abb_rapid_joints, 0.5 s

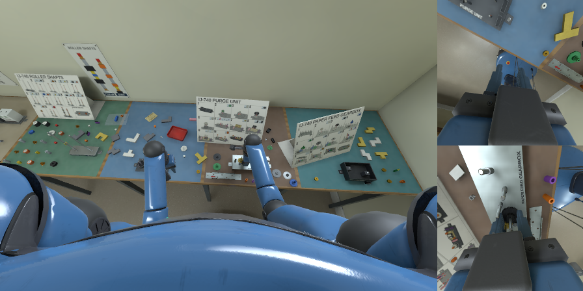R joints -11 9 82 0 -91 102, 483 -136 872, 0 0 -100, -100 1 0, 30. L joints 9 -8 117 0 -108 8, 375 265 960, 0 0 -100, 30 -95 0, 33. Torso joints 817. Base. Camera 97 3 1726, 50 2 -87, 5 -100 0
T_ROB_R: MoveAbsJ [-11.1,8.9,81.9,0.1,-90.8,101.7], vmax, fine, tool0;
T_ROB_R: g_MoveTo 29.7;
T_ROB_L: MoveAbsJ [9.4,-8.1,116.6,-0.1,-108.4,7.9], vmax, fine, tool0;
T_ROB_L: g_MoveTo 33.5;
Set_torso [817.2];
Set_base [0.0,0.0,0.0];

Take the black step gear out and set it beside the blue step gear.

T_ROB_R: MoveAbsJ [-11.2,8.8,82.0,0.1,-90.7,101.7], vmax, fine, tool0;
T_ROB_R: g_MoveTo 0.0;
